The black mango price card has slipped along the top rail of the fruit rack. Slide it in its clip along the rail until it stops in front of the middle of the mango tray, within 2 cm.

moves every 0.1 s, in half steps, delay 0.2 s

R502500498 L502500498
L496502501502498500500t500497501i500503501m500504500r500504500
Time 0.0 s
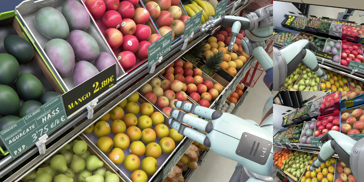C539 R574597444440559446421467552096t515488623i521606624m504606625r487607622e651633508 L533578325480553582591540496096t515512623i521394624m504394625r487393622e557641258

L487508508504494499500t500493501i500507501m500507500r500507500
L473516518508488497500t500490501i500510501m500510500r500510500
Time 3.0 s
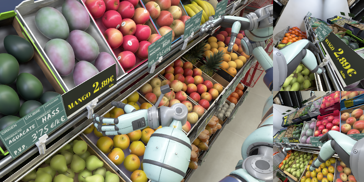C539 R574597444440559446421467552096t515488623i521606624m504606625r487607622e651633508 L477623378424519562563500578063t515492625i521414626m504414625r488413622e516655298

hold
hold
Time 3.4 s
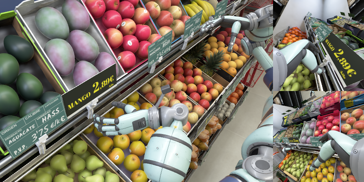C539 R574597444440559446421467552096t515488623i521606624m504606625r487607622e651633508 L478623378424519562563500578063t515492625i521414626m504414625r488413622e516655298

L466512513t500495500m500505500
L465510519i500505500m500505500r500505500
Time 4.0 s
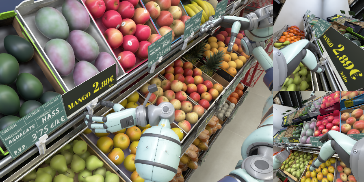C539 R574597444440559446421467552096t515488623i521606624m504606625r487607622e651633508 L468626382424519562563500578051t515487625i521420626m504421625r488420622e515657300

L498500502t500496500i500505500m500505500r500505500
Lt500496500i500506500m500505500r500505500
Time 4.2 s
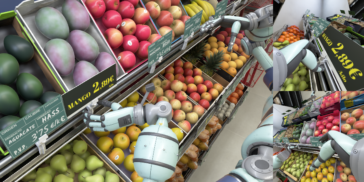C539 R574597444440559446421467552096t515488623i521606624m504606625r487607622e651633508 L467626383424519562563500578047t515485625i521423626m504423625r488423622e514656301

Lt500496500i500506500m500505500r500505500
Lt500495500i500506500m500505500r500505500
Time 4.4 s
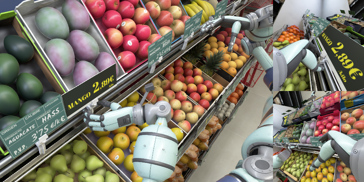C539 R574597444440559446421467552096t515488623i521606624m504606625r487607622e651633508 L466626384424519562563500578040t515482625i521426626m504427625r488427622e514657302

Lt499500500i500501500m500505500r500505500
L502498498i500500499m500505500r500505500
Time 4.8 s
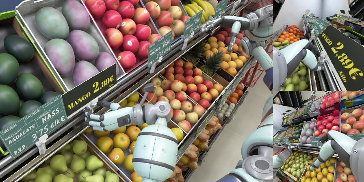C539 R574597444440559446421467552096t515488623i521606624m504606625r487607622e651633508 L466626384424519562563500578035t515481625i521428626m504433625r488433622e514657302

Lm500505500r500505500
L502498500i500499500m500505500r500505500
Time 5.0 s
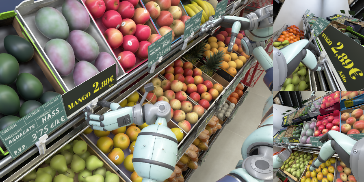C539 R574597444440559446421467552096t515488623i521606624m504606625r487607622e651633508 L466626384424519562563500578035t515482625i521428625m504436625r488436622e514657302

Lm500506500r500505500
Lm500506499r500505500
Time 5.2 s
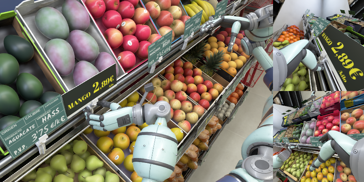C539 R574597444440559446421467552096t515488623i521606624m504606625r487607622e651633508 L466626384424519562563500578034t515482625i521428625m504438626r488439622e514657302

Lm500507499r500505500
Lm500507499r500505500
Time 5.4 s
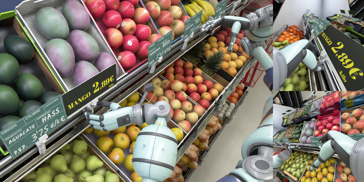C539 R574597444440559446421467552096t515488623i521606624m504606625r487607622e651633508 L466626384424519562563500578033t515482625i521427625m504440626r488442622e514657302

L506498501r500505500
L511498508t501483497i500507499m501504497r500495500
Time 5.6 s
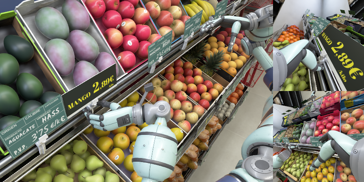C539 R574597444440559446421467552096t515488623i521606624m504606625r487607622e651633508 L466626384424519562563500578032t515481625i521427625m504443626r488445622e514657302

L520498519t503468491i499515497m501508495
L528498530t505459484i499521494m501513493
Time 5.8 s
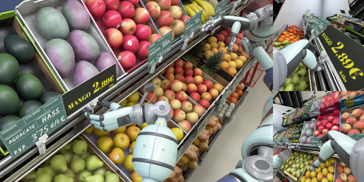C539 R574597444440559446421467552096t515488623i521606624m504606625r487607622e651633508 L466626384423519561563500578031t515481625i521427625m504443627r488448622e514657302

L535496539t504463486i499522494m501516492
L538496544t505463486i499525493m501519491r500501500
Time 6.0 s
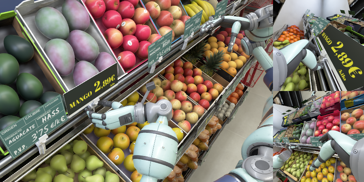C539 R574597444440559446421467552096t515488623i521606624m504606625r487607622e651633508 L468627386423519561563500578027t514476624i521427625m504441627r488442622e513657304

L538498546
L538498546t507467487i499528492m501513495r500503500e484484556
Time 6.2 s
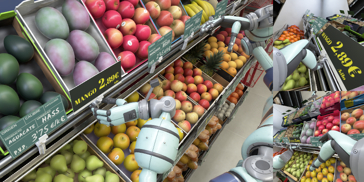C539 R574597444440559446421467552096t515488623i521606624m504606625r487607622e651633508 L472626390423519561562500578024t513474624i521426625m504442626r488441622e511658309

Re490516501 L536500545t508471490i500525493m503512495e491444537
L531498541t507477492i500522494m503510495e495418520
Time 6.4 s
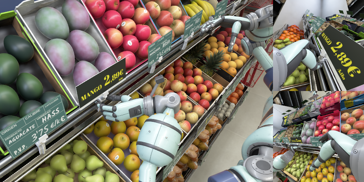C539 R574597444440559446421467552096t515488623i521606624m504606625r487607622e651633508 L475626395423519561563500578021t512472623i521427626m502446625r488442622e510658316

L522496531t507483494i499515496m501507496e502416516
L515494520t507492499i499507499m500506499r500504500e502442514
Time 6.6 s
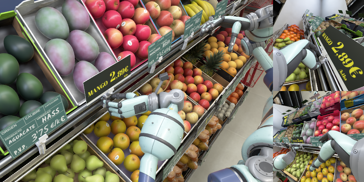C539 R574597444440559446421467552096t515488623i521606624m504606625r487607622e651633508 L479627399424519562563501578003t509461621i522435625m504451624r488444622e509652318

L509494511t507497501i499504500m500504500e500472514
Lt507503502i499501500m500503500
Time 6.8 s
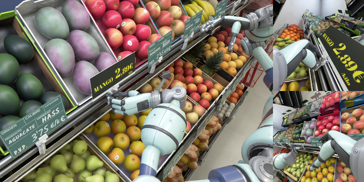C539 R574597444440559446421467552096t515488623i521606624m504606625r487607622e650633508 L481627402424519562563501578002t509460620i522436624m504451624r488444622e509643319

Lt507500502i500503500m500505499
L499496504t507500501r500503500
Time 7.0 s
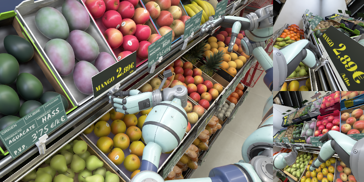C539 R574597444440559446421467552096t515488623i521606624m504606625r487607622e651633508 L482627402424519561563500578002t508461621i521437625m504451625r488447622e510639319

hold
L506494501t507502501i500501500m500501499r500499500e499494508
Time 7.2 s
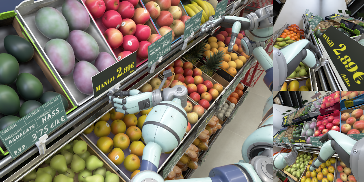C539 R574597444440559446421467552096t515488623i521606624m504606625r487607622e651633508 L482627402424519562563500578003t508462622i521437625m504452626r488448622e510639319

L517492492t506515503i500489501m500487502r499483503e506468497
L532486472t505530503i500477501m498464502r499470502e516446474
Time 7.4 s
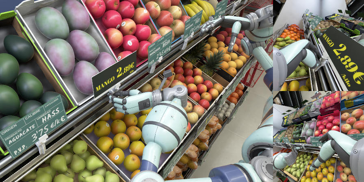C539 R574597444440559446421467552096t515488623i521606624m504606625r487607622e651633508 L482627402424519562563500578003t509462622i521437625m504452626r488450622e510639319

L549478440t504535502i500471500m500458501r500462499e527440449
L549478422500502500500t502526499m501471498e531464440
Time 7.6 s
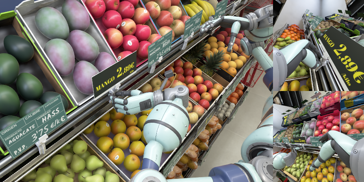C539 R574597445440559446421467552096t515488623i521606624m504606625r487607622e651633508 L484626401424519562563500578015t511469624i521432626m504446627r487440624e511635318

L534484430t501512499m501485497e524488447
L517494454500500498500t501504499r500494499e512500471
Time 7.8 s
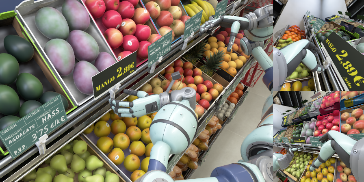C539 R574597445440559446421467552096t515488623i521606624m504606625r487607622e650633508 L489624395424519562563500578063t514492626i521412626m503416628r487416623e514628311

L505498480
hold
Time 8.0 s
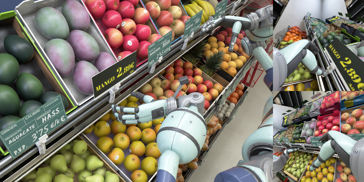C539 R575597444440559446421467552096t515488623i521606624m504606625r487607622e651633508 L492623389424518563564500577075t515499625i521407626m504410626r487408622e517627304

hold
hold
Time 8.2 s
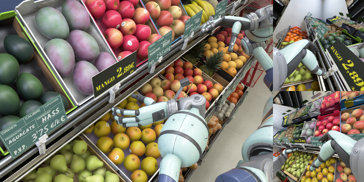C539 R574597444440559446421467552096t515488623i521606624m504606625r487607622e650633508 L492623386424519562563500577078t515499624i521407626m504407626r487406622e518627301

hold
hold
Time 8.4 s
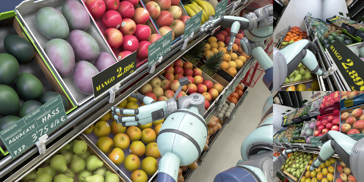C539 R574597445440559446421467552096t515488623i521606624m504606625r487607622e650633508 L491623387424519562563500577078t515500624i521407626m504407626r487406622e518627301

L505498495
L505498497
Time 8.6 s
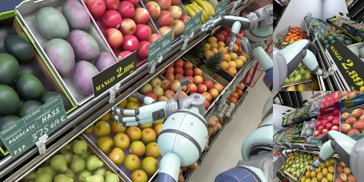C539 R574597444440559446421467552096t515488623i521606624m504606625r487607622e650633508 L492623386424519562563500577078t515500624i521407626m504407626r487406622e518627301

hold
hold
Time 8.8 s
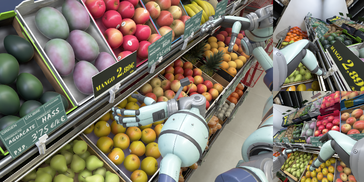C539 R574597444440559446421467552096t515488623i521606624m504606625r487607622e651633508 L492623386424519562563500577078t515500624i521407626m504407626r487406622e518627301

hold
hold
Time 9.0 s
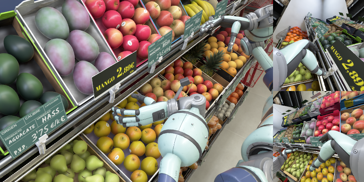C539 R574597445440559446421467552096t515488623i521606624m504606625r487607622e651633508 L492623386424519562563500577078t515500624i521407626m504407626r487406622e518627301

hold
hold
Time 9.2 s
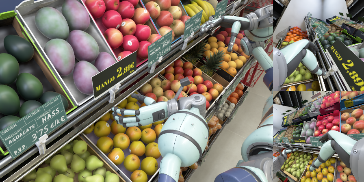C539 R574597444440559446421467552096t515488623i521606624m504606625r487607622e650633508 L492623386424519562563500577078t515500624i521407626m504407626r487406622e518627301

hold
hold
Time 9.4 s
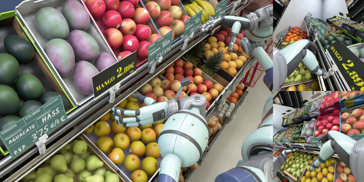C539 R574597444440559446421467552096t515488623i521606624m504606625r487607622e650633508 L492623386424519562563500577078t515500624i521407626m504407626r487406622e518627301

hold
hold
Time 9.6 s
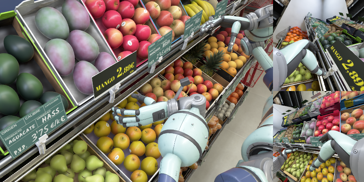C539 R574597444440559446421467552096t515488623i521606624m504606625r487607622e650633508 L492623386424519562563500577078t515500624i521407626m504407626r487406622e518627301

hold
hold
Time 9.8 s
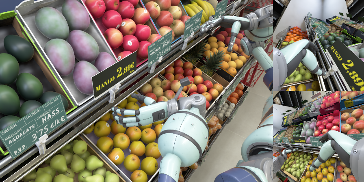C539 R574597444440559446421467552096t515488623i521606624m504606625r487607622e650633508 L492623386424519562563500577078t515500624i521407626m504407626r487406622e518627301

hold
hold
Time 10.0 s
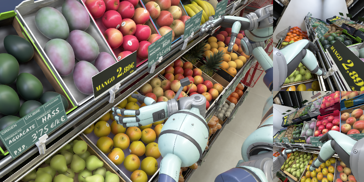C539 R574597444440559446421467552096t515488623i521606624m504606625r487607622e650633508 L492623386424519562563500577078t515500624i521407626m504407626r487406622e518627301

hold
hold
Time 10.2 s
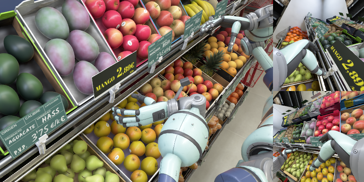C539 R574597444440559446421467552096t515488623i521606624m504606625r487607622e650633508 L492623386424519562563500577078t515500624i521407626m504407626r487406622e518627301

hold
hold
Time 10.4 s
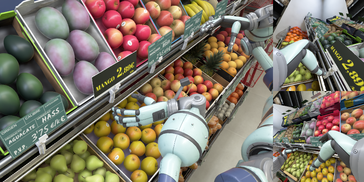C539 R574597444440559446421467552096t515488623i521606624m504606625r487607622e650633508 L492623386424519562563500577078t515500624i521407626m504407626r487406622e518627301

done
